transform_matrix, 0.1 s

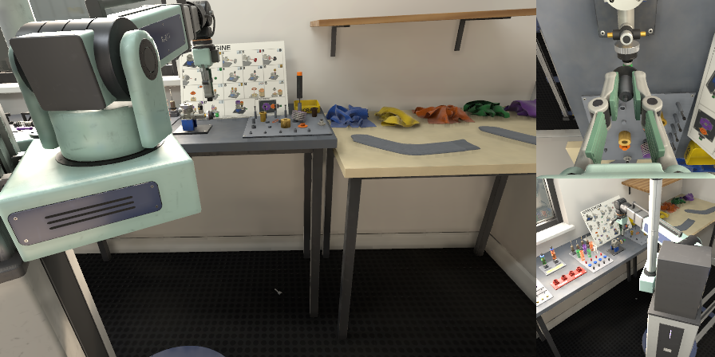R 358 485 983, 1 0 -100, 48 88 0, 13. Base. Camera 68 -543 1161, 39 81 -44, 89 -45 -5
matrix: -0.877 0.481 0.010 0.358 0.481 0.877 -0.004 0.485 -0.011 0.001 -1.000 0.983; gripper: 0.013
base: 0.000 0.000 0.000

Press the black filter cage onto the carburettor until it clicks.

matrix: -0.877 0.481 0.004 0.327 0.481 0.877 -0.001 0.504 -0.004 0.001 -1.000 0.987; gripper: 0.000
